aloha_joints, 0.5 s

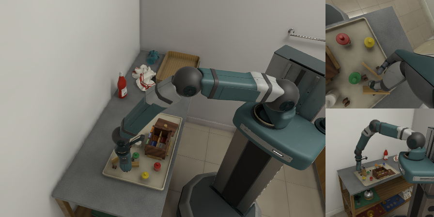R joints 39 74 72 33 -91, 468 -372 68, -36 -48 -80, 49 63 -60, 11, tips 19 21 124, 20 49 107, 6 43 71. Torso joints 771. Base. Camera 810 160 1047, -51 -49 -70, -74 67 6
[0.676, 1.297, 1.257, 0.584, -1.594, 0.11, 0.019, 0.021, 0.124, 0.020, 0.049, 0.107, 0.006, 0.043, 0.071, 0.771, 0.000, 0.000, 0.000]

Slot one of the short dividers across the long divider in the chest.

[0.680, 1.343, 1.223, 0.572, -1.597, 0.11, 0.020, 0.021, 0.125, 0.019, 0.049, 0.107, 0.006, 0.044, 0.071, 0.771, 0.000, 0.000, 0.000]
